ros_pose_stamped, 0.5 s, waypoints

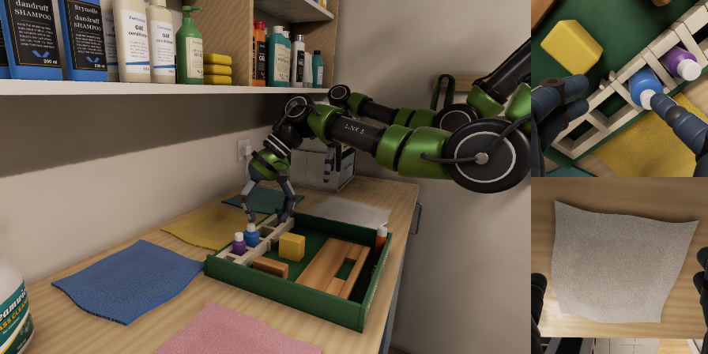R 620 -276 129, 0 0 -100, 9 -100 0, 126, tips 0 -75 146, 12 74 147, -12 74 147. L 664 93 106, 1 0 -100, 76 65 1, 53, tips 0 36 145, 12 -35 146, -12 -34 147. Base. Camera 371 696 386, 43 -86 -27, -89 -45 2
right_pose: {position: {x: 0.6204, y: -0.2763, z: 0.1291}, orientation: {x: 0.999, y: 0.044, z: -0.002, w: 0.001}}
right_gripper: {position: 0.1261}
right_thumb: {thumb_x: 0.0000, thumb_y: -0.0748, thumb_z: 0.1456}
right_index: {index_x: 0.0115, index_y: 0.0736, index_z: 0.1467}
right_middle: {middle_x: -0.0115, middle_y: 0.0736, middle_z: 0.1467}
left_pose: {position: {x: 0.6637, y: 0.0932, z: 0.1062}, orientation: {x: 0.418, y: 0.908, z: 0.001, w: 0.005}}
left_gripper: {position: 0.0535}
left_thumb: {thumb_x: 0.0000, thumb_y: 0.0359, thumb_z: 0.1450}
left_index: {index_x: 0.0115, index_y: -0.0349, index_z: 0.1465}
left_middle: {middle_x: -0.0115, middle_y: -0.0345, middle_z: 0.1466}
base: {forward: 0.0000, left: 0.0000, turn_left: 0.000}

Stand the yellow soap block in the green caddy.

right_pose: {position: {x: 0.6205, y: -0.2762, z: 0.1292}, orientation: {x: 0.999, y: 0.044, z: -0.002, w: 0.000}}
left_pose: {position: {x: 0.6149, y: 0.0797, z: 0.0955}, orientation: {x: 0.118, y: 0.993, z: 0.003, w: 0.002}}
left_gripper: {position: 0.0537}
left_thumb: {thumb_x: 0.0000, thumb_y: 0.0362, thumb_z: 0.1450}
left_index: {index_x: 0.0115, index_y: -0.0346, index_z: 0.1465}
left_middle: {middle_x: -0.0115, middle_y: -0.0348, middle_z: 0.1466}
